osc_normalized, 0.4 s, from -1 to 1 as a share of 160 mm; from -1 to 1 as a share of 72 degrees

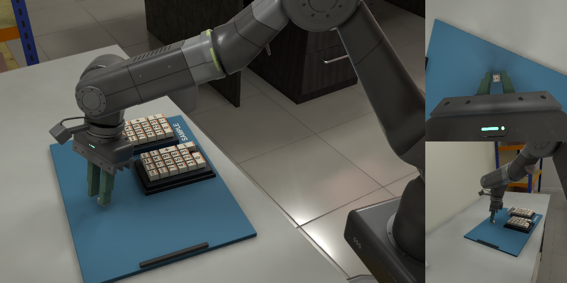R 652 -236 38, 22 12 -97, 49 -87 0, 23. Base. Camera 697 492 685, -28 -75 -60, -94 35 -1

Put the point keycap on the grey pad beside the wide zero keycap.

[0.002, 0.002, -0.024, 0.000, 0.000, 0.000, 0.79, 0.000, 0.000, 0.000]
